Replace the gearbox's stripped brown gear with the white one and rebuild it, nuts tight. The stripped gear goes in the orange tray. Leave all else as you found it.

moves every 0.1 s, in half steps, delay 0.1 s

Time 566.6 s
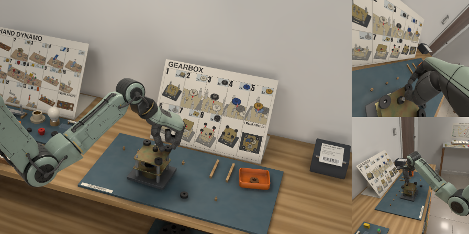C532 R506743592501600501599499516009t517537648i521576650m509554576r486551568e416718528

R499500497497576501500t505513496
R498498499498574499500
R497498501498548499500
R499498502498518499500
hold
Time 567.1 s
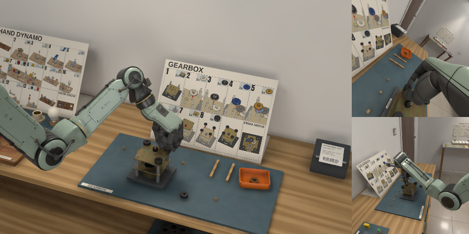C532 R506743591502600500592499461008t518537648i521576650m509554576r486552567e420713539

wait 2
Rt505511498i502488497
Rt502504499i501496499
Rt500499500i500501500
hold
Rt500499500i499500500
Ri499500500
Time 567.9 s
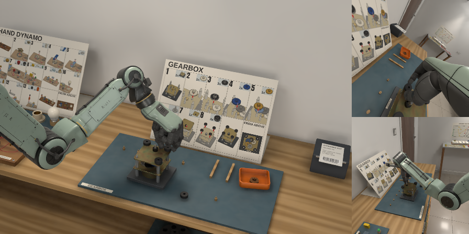C532 R506743591502600500592498460011t517535648i520579650m509554576r486552567e420712540

Rt500497500i499502500
hold
Ri500502499
Rt501499500m500499505r500498504
R500500500500496500500t501499500m500499506r500498506
R500498500499470502500t501499500m500500507r500499506
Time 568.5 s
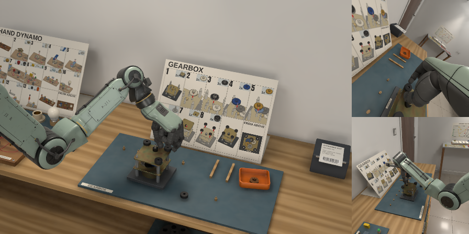C532 R506743591502600500592498461015t518533648i520581649m509553579r486551570e420712540

R500496500499442502500t501499500m500500503r500499506
R499496497500428500500m499500503r500499505
R499498497503426499500t501500501i500501501m499500506r500499505
R499504497503426499500t500503501i500497501r500499503
R499506497500428500500m500500504
